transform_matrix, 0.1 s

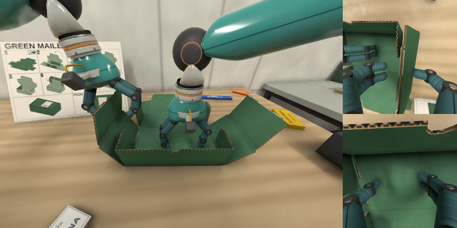R 430 -36 18, 0 1 -100, -2 100 1, 83, tips 0 -51 145, 12 46 146, -12 51 146. L 443 132 102, 0 -22 -98, -2 98 -22, 48, tips 0 33 129, 12 -32 131, -12 -32 131. Base. Head 0 33. Camera 195 0 271, 84 0 -54, 0 -100 0
right matrix: -1.000 -0.018 0.002 0.430 -0.018 1.000 0.009 -0.036 -0.003 0.009 -1.000 0.018; gripper: 0.083; thumb: 0.000 -0.051 0.145; index: 0.012 0.046 0.146; middle: -0.012 0.051 0.146
left matrix: -1.000 -0.018 -0.005 0.443 -0.016 0.975 -0.220 0.132 0.009 -0.220 -0.975 0.102; gripper: 0.048; thumb: 0.000 0.033 0.129; index: 0.012 -0.032 0.131; middle: -0.012 -0.032 0.131
base: 0.000 0.000 0.000
head: 0.000 0.577

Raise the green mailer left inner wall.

right matrix: -1.000 -0.018 -0.004 0.428 -0.018 1.000 0.011 -0.039 0.004 0.011 -1.000 0.001; gripper: 0.079; thumb: 0.000 -0.048 0.146; index: 0.012 0.046 0.147; middle: -0.012 0.051 0.147
left matrix: -1.000 -0.017 -0.009 0.445 -0.015 0.975 -0.223 0.097 0.013 -0.223 -0.975 0.109; gripper: 0.046; thumb: 0.000 0.031 0.129; index: 0.012 -0.033 0.131; middle: -0.012 -0.032 0.130
